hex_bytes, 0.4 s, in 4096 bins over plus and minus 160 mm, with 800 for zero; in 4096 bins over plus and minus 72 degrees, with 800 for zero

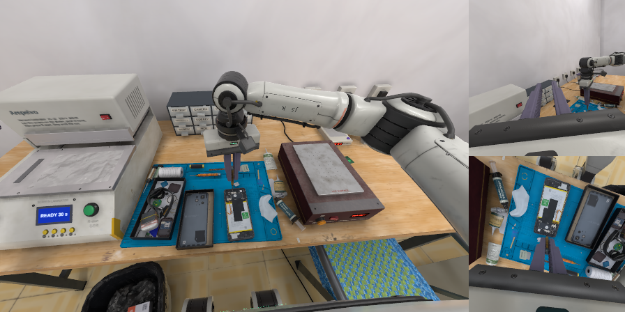R -7 387 293, 0 100 0, -97 0 -23, 9. L -370 126 195, 62 -1 79, 79 0 -62, 24. Base. Head -5 46. Camera 481, 0 72 70, 100 0 0

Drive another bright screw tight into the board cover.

80B7F58228007FDB46FFF800800800800800800CFF800800800800800
